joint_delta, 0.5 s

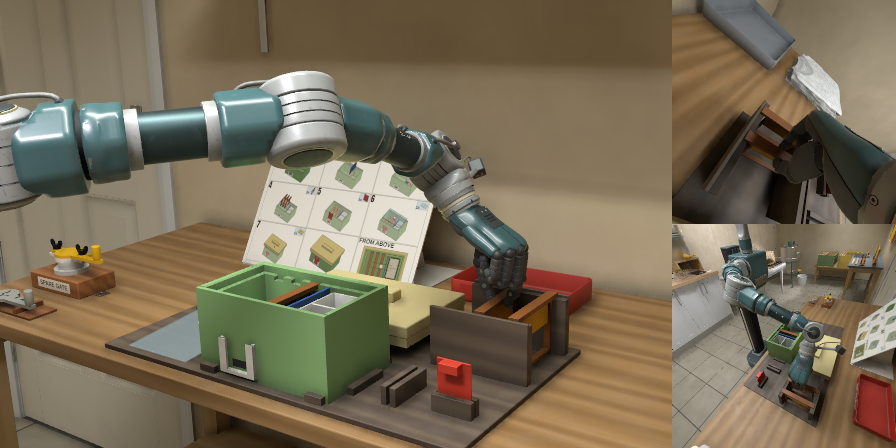R joints 96 42 -123 53 74 -77 106, 645 -481 106, 0 0 -100, 0 -100 0, 4, tips 15 32 124, 16 58 126, 7 44 67, -10 40 58, -21 39 53. Torso joints 689. Base. Camera -484 -1066 553, 76 60 -25, 61 -79 -4

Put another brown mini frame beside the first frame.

R583518523527494420455496t501511496i502488496m500500496r499501498l500502498
